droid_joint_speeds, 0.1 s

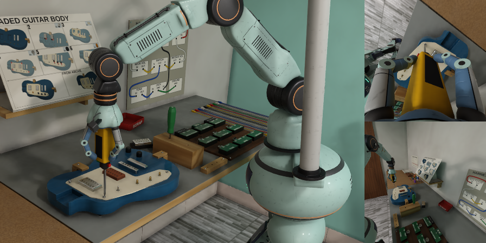R joints -36 36 80 -6 58 64, 461 340 139, 0 -1 -100, 91 -42 1, 39, tips 0 -26 145, 25 13 145, -26 13 145. Torso joints 290. Base. Camera 53 1299 626, 19 -92 -34, -97 -23 7

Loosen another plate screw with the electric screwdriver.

[0.01, 0.10, -0.03, 0.00, -0.05, 0.00, 0.83, 0.000, 0.000, 0.000, 0.000, 0.000, 0.000, 0.000, 0.000, 0.000, -0.001, 0.000, 0.000, 0.00]
